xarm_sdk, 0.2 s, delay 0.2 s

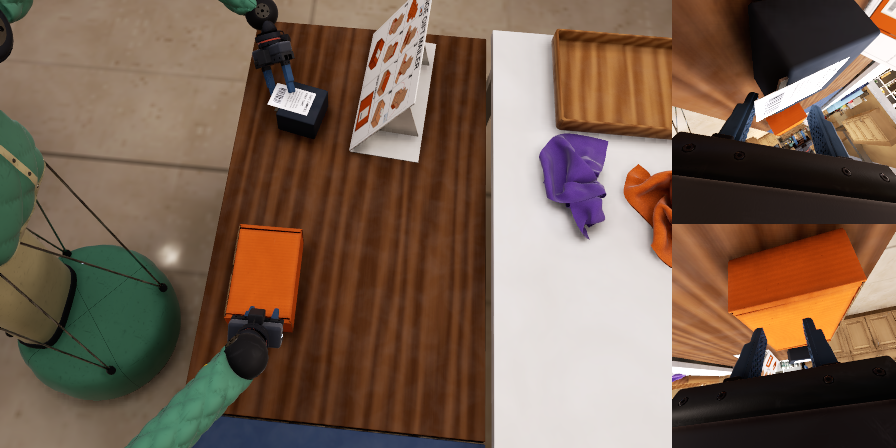R 684 -137 123, -1 64 -77, -100 -1 0, 44. L 635 499 90, 33 -74 -59, 75 -18 64, 60. Base. Camera 882 -521 1480, -4 42 -91, 99 10 0
right.set_servo_cartesian([684.5, -136.7, 123.4, 180.0, 40.0, -89.4])
right.set_gripper_position(339)
left.set_servo_cartesian([634.9, 499.5, 89.6, 133.0, 29.7, 48.7])
left.set_gripper_position(461)
base.move(0.0, 0.0, 0.0)

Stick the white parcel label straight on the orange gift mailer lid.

right.set_servo_cartesian([683.9, -136.9, 123.4, 180.0, 39.9, -89.4])
left.set_servo_cartesian([635.8, 499.4, 106.1, 133.0, 29.7, 48.8])
left.set_gripper_position(308)
